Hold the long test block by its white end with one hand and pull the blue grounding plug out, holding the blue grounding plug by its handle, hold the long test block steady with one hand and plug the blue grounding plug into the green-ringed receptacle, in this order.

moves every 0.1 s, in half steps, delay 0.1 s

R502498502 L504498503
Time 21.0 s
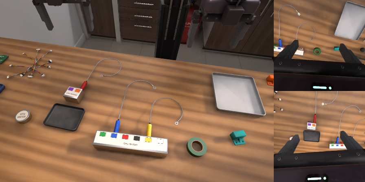C553 R453570360500600500600500499110e447475433 L554573346500600500600500499110e615491388

R502500502 L504502503
R504508503e504512493 L502510502e494514499
R504520503e504524493 L502522502e494526499
R502532502e504536493 L502532502e494536499
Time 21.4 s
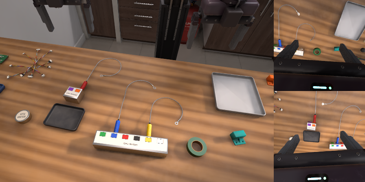C553 R453572360500600500600500499110e447478433 L554576346500600500600500499110e614494388

R502540502e502542492 L504540503e496542499
R502548502e500546492 L504548503e496548497
R502546502e500544492 L502546502e496548497
R504540503e502540492 L502540502e494544499
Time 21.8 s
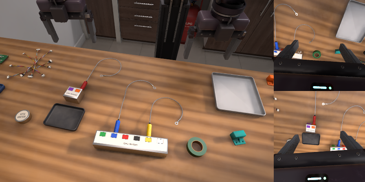C553 R453583360500600500600500499110e446487432 L554586346500600500600500499110e615503388

R504536503e504540493 L504538503e496542499
R502536502e504540493 L503540505e496542499
R502538502e502542492 L504540503e494542499
R502538502e503540495 L502538502e494542499
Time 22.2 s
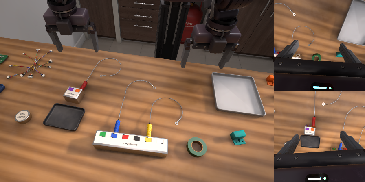C553 R453592360500600500600500499110e446496432 L554595346500600500600500499110e615512388

R502538502e503540495 L502538502e494542499
R502538502e501540494 L502538502e496542499
R504536503e501540494 L502536502e496540499
R504536503e503540495 L504536503e496540499
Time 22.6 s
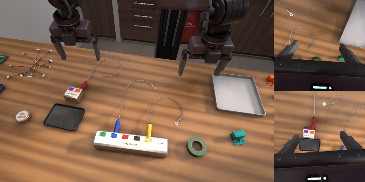C553 R453601360500600500600500499110e446505432 L554604346500600500600500499110e615521388

R502538502e503540495 L504540503e496544499
R502536502e503542495 L502540502e494544499
R502538502e501542494 L502540502e494544499
R502538502e501542494 L502538502e496542499
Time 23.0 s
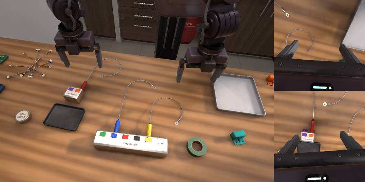C553 R453610360500600500600500499110e446514432 L554613346500600500600500499110e614530388

R502538502e503540495 L502536502e496542499
R502534502e505538495 L502534502e496540501
R502524502e505536497 L504526503e495536503
R502514502e505524497 L504516503e496524501
